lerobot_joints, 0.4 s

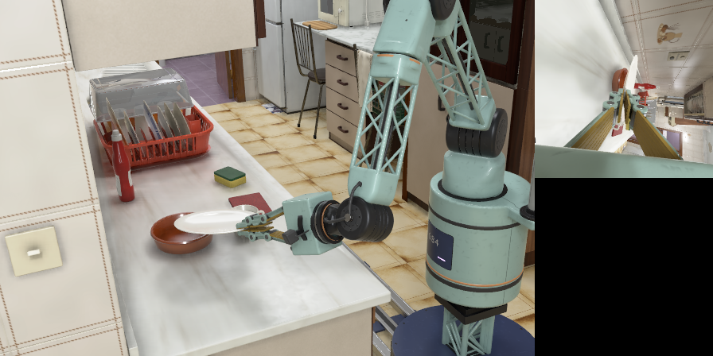R joints -35 42 111 -75 75 -108, 773 134 129, 45 -82 -34, 3 -37 93, 3. Torso joints 16. Camera 1141 1347 814, -30 -86 -41, -93 35 -6
{"j1.pos": -35.0, "j2.pos": 42.1, "j3.pos": 111.4, "j4.pos": -75.5, "j5.pos": 74.9, "j6.pos": -108.5, "grip.pos": 1, "t1.pos": 15.6}

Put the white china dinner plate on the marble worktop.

{"j1.pos": -40.6, "j2.pos": 45.3, "j3.pos": 106.8, "j4.pos": -70.8, "j5.pos": 75.4, "j6.pos": -118.0, "grip.pos": 0, "t1.pos": 15.6}
